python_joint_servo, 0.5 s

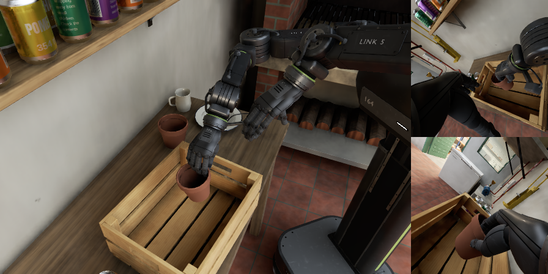R joints 78 39 -85 93 67 -41 19, 610 -72 214, 14 13 -98, 74 65 19, 0, tips 15 34 104, 18 48 105, 3 43 105, -10 44 102, -22 49 91. L joints 135 16 -115 107 90 -67 91, 490 -8 383, 0 0 -100, -100 -3 0, 81, tips 13 10 103, 18 -89 104, 3 -90 105, -11 -90 102, -24 -88 86. Torso joints 775. Camera 800 451 821, -26 -71 -66, -94 34 0
right.servo_j([1.368, 0.687, -1.488, 1.621, 1.173, -0.716, 0.325])
right.gripper.move(0.000)
right.move_thumb(0.015, 0.034, 0.104)
right.move_index(0.018, 0.048, 0.105)
right.move_middle(0.003, 0.043, 0.105)
right.move_ring(-0.010, 0.044, 0.102)
right.move_little(-0.022, 0.049, 0.091)
left.servo_j([2.349, 0.274, -2.011, 1.875, 1.576, -1.170, 1.596])
left.gripper.move(0.081)
left.move_thumb(0.013, 0.010, 0.103)
left.move_index(0.018, -0.089, 0.104)
left.move_middle(0.003, -0.090, 0.105)
left.move_ring(-0.011, -0.090, 0.102)
left.move_little(-0.024, -0.088, 0.086)
torso.move(0.775)

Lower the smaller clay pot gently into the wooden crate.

right.servo_j([1.249, 0.296, -1.510, 0.980, 1.328, -0.524, -0.002])
right.gripper.move(0.001)
right.move_thumb(0.010, 0.060, 0.089)
right.move_index(0.016, 0.030, 0.096)
right.move_middle(0.004, 0.037, 0.101)
right.move_ring(-0.010, 0.038, 0.100)
right.move_little(-0.022, 0.048, 0.091)
left.servo_j([2.350, 0.275, -2.010, 1.877, 1.576, -1.170, 1.598])
